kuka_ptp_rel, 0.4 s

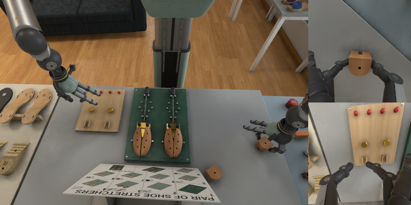R joints 95 82 -116 118 -70 -9 33, 372 -432 136, 0 0 -100, -1 100 0, 30, tips 0 -25 145, 23 103 129, 0 23 147, -23 98 133. L joints 81 55 -119 84 -53 -2 -27, 494 414 20, 0 0 -100, 84 55 0, 46, tips 0 33 145, 23 -103 129, 0 -31 147, -23 -100 132. Torso joints 903. Base. Camera 814 -42 775, -57 -5 -82, -5 100 -2

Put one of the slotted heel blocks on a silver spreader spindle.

L: PTP_REL {A1 0.87, A2 0.62, A3 0.23, A4 0.99, A5 -0.96, A6 -0.08, A7 0.20}
L: GRIP(29.0)
L: SET_thumb({thumb_x 0.0, thumb_y -15.9, thumb_z -5.4})
L: SET_index({index_x 0.0, index_y 7.8, index_z 6.2})
L: SET_middle({middle_x 0.0, middle_y 21.8, middle_z -9.3})
L: SET_ring({ring_x 0.0, ring_y 10.3, ring_z 8.2})
